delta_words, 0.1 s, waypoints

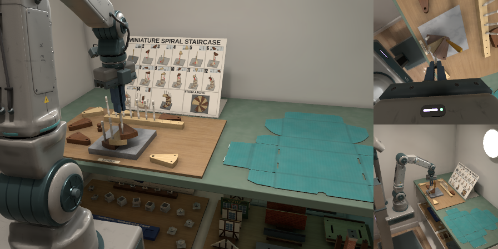R -201 349 834, -1 100 0, 59 1 81, 6. Camera 511, -1 44 90, 100 3 0

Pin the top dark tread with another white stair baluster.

R down 9 tipright 1 close 1
